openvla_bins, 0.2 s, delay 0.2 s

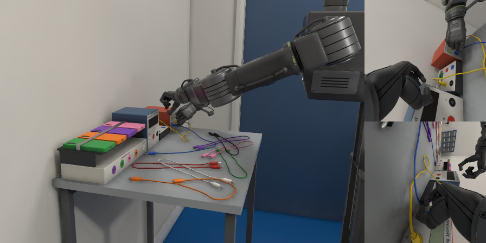R -22 17 1622, -68 65 34, -28 19 -94, 0, tips 20 30 89, 16 44 89, 5 38 53, -8 35 48, -18 34 43. L -66 -41 1422, -53 74 41, 29 62 -73, 6, tips 14 -26 90, 15 -52 91, 5 -36 62, -8 -34 56, -18 -33 50. Base. Camera 1255, 1 -97 -24

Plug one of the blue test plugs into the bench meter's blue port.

128 128 128 128 128 128 1 128 127 129 128 129 129 128 128 130 128 128 129 128 128 129 128 128 128 128 128 128 20 128 128 128 128 128 128 128 128 128 128 128 128 128 128 128 128 128 128
